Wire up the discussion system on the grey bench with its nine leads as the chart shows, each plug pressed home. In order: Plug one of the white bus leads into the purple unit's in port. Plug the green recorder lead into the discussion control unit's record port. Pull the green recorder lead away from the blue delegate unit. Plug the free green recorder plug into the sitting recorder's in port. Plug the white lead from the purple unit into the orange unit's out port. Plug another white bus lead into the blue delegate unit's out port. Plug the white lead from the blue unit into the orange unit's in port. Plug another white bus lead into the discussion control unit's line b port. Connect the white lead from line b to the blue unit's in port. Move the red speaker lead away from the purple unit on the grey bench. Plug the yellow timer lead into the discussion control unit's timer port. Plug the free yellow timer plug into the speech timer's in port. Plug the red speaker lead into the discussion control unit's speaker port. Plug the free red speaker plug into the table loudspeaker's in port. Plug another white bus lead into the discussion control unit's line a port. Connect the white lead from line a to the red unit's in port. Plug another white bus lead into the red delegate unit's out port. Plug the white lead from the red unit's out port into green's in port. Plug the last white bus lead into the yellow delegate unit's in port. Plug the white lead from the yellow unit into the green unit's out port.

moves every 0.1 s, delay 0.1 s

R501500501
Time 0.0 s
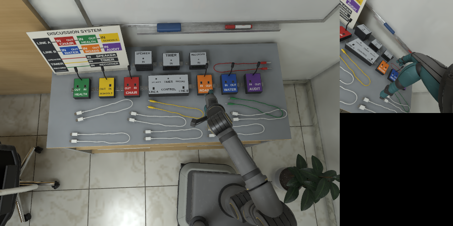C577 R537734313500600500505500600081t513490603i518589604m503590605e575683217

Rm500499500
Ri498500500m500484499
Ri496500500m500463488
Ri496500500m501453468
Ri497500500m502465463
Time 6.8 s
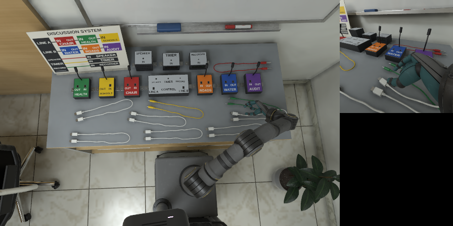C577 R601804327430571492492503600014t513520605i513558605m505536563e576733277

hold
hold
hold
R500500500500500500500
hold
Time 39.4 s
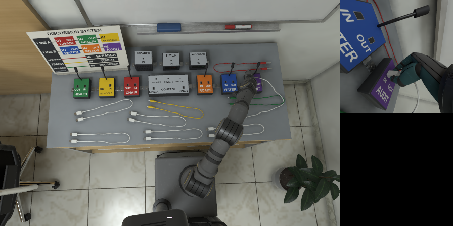C577 R611808370549587505498496600003t510529603i513550605m506538553e556725287

Rt506531484
hold
R500500500500500500500
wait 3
Rt504520492i504479491
Rt501504499i501496499
Rt500499500i500501500
Rt500499500i500501500
Rt500499500i500501500
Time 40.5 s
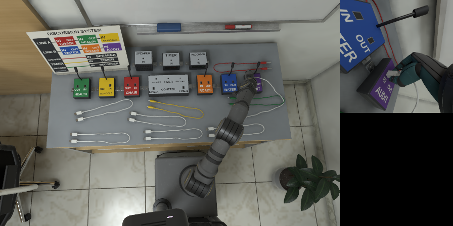C577 R611808371549587505498496600006t510527604i513552606m506538553e556724286

Rt500498500i500502500
Rt501495500i500504499m500499502
Rt502496500m500500503
Rm500499506
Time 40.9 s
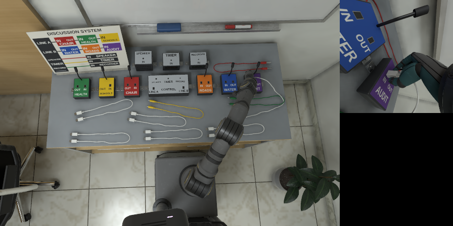C577 R611808371549587505498496600011t510523604i513555605m506538554e556724286

Rt502500500i500501500m500500505
Rt501500501m500500503
R500500500m500500502
R497498500
R489492500m499500502
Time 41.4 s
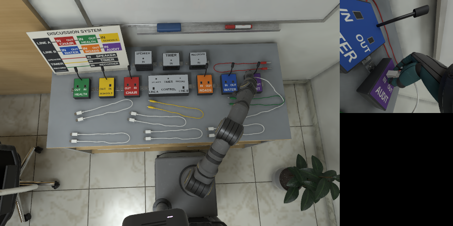C577 R611808371549587505498496600013t512522605i513557605m506537560e556724286

R482482500500501502500t501500500
R478469499502505507500
R479460495504510513500m500500501
R483458488506515519500
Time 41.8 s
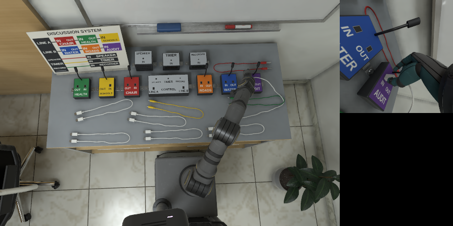C577 R606803370547588504499495600013t513522605i513557605m505537561e551721285

R487463480507518522500
R490476470508519524500
R491489462508519524500
R492502458509519524500
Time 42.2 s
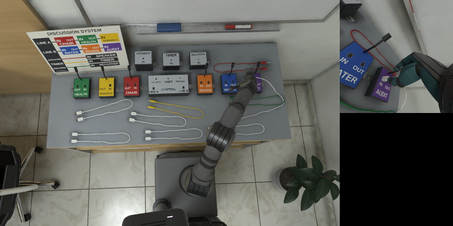C577 R600790364525597505520490597013t513522605i513557605m505537562e545712279

R492512458509519524500
R492520460508519525500
R492525462508518525500e516494477
R491528464508518525500
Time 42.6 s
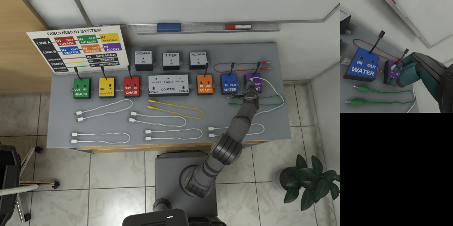C577 R596793350498599513545489588013t513522605i513557605m505537562e549706267

R492529467508517523500
R493525473507515519500
R494521481505512515500
R495515488503507509500
